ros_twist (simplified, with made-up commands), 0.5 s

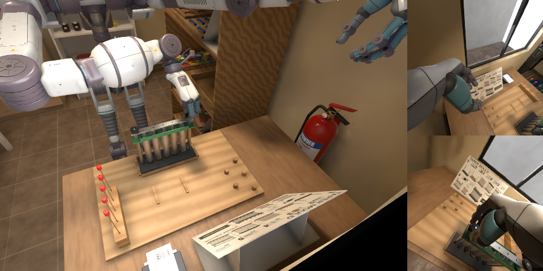R 510 229 246, 1 0 -100, 99 10 1, 19, tips 21 38 152, 34 76 154, 9 78 154. L 809 542 596, -26 -47 -85, -96 21 18, 42, tips 22 -27 153, 30 -89 155, 6 -89 154. Base. Camera 1145 -17 807, -63 32 -71, 41 91 4

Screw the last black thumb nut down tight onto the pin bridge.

right_twist: {linear: {x: 0.001, y: 0.001, z: -0.001}, angular: {x: 0.01, y: 0.01, z: 0.27}}
right_gripper: {position: 0.021}
right_thumb: {thumb_x: -0.004, thumb_y: -0.031, thumb_z: 0.009}
right_index: {index_x: 0.003, index_y: 0.016, index_z: 0.004}
right_middle: {middle_x: 0.001, middle_y: 0.019, middle_z: 0.007}
left_twist: {linear: {x: 0.000, y: 0.000, z: 0.000}, angular: {x: 0.00, y: 0.00, z: 0.00}}
left_gripper: {position: 0.042}
left_thumb: {thumb_x: 0.000, thumb_y: 0.000, thumb_z: 0.000}
left_index: {index_x: 0.000, index_y: 0.000, index_z: 0.000}
left_middle: {middle_x: 0.000, middle_y: 0.000, middle_z: 0.000}
cmd_vel: {linear: {x: 0.000, y: 0.000}, angular: {z: 0.000}}
